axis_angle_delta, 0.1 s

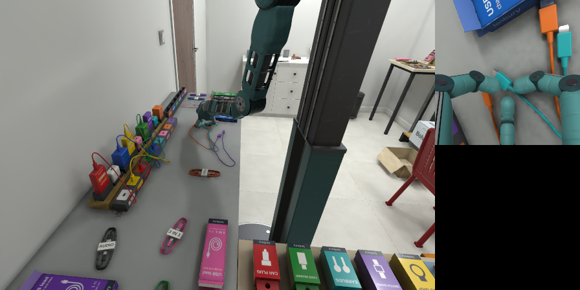R 332 -412 10, 21 -44 -87, -39 78 -49, 20, tips 0 -19 136, 15 9 137, -16 9 137. Base. Camera 210 721 580, 3 -85 -53, -100 -4 1

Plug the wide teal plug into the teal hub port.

position: 0.0 0.1 -0.5; thumb: 0.0 0.0 0.0; index: 0.0 0.0 0.0; middle: 0.0 0.1 0.0
base: 0.0 0.0 0.0
